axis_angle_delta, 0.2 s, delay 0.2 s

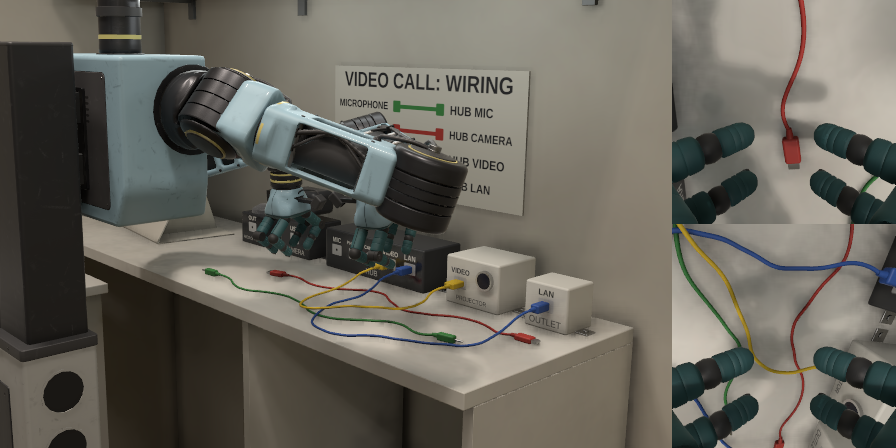R 410 -205 948, 29 2 -96, 93 23 29, 35, tips 19 -26 110, 19 26 110, -19 25 110, -19 -25 110. L 437 87 905, 7 0 -100, -99 -12 -7, 35, tips 19 26 110, 19 -26 110, -19 -26 110, -19 26 110. Base. Camera -564 -1172 1297, 65 73 -20, 75 -66 0

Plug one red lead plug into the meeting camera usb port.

right position: -0.5 0.2 0.1; rotation: 0.32 0.23 -0.92 5.4; gripper: 3.5; thumb: 0.0 -0.1 0.0; index: 0.0 0.0 0.0; middle: 0.0 0.0 0.0; ring: 0.0 0.0 0.0
left position: 0.0 0.7 -0.5; rotation: -0.03 0.58 0.81 7.4; gripper: 3.5; thumb: 0.0 0.0 0.0; index: 0.0 -0.1 0.0; middle: 0.0 0.0 0.0; ring: 0.0 0.1 -0.1
base: 0.0 0.0 0.0
